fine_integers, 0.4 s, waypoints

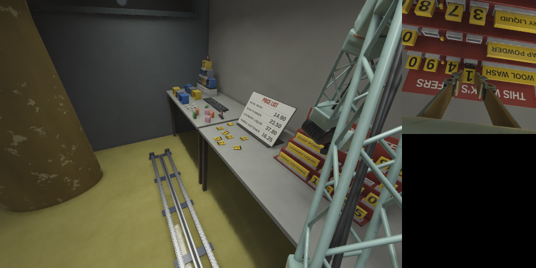R 350 -720 258, 1 -90 -43, 100 1 0, 37. Base. Head -23 32. Camera 62 175 689, 78 -33 -53, -39 -92 0
34980,-72045,25816,15148,15363,-9601,3745,0,0,0,-4027,5572

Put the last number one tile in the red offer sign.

34977,-72055,24141,15205,15387,-9532,3564,12,4,0,-4021,5575
